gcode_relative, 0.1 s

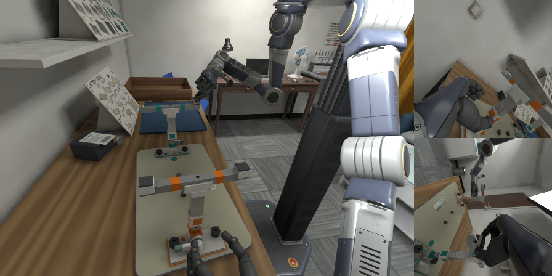R 443 -61 1052, 68 31 -66, -19 95 24, 12, tips 16 28 124, 16 64 125, 7 45 62, -10 43 55, -22 42 51. L 434 447 933, 33 -94 -7, -94 -33 -6, 51, tips 15 -14 124, 21 -80 126, 4 -80 126, -12 -80 122, -27 -82 109. Base. Camera 482 657 1298, -11 -86 -51, -99 9 5

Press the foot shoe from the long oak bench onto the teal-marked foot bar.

T1 G91 G1 X-0.1 Y0.8 Z-0.8 A-2.0 B-0.4 C0.0 S0.0
